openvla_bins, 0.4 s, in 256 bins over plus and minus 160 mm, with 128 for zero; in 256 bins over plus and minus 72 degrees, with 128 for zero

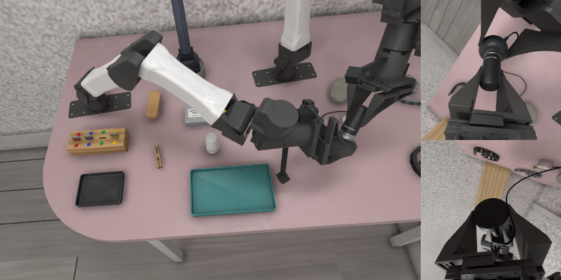R 286 12 635, 98 -10 16, -19 -49 85, 64. L 312 -46 608, -4 84 54, -48 -49 73, 33. Camera 710, -7 -50 -87

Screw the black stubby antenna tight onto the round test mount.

128 128 128 128 128 128 202 127 129 127 109 183 154 101
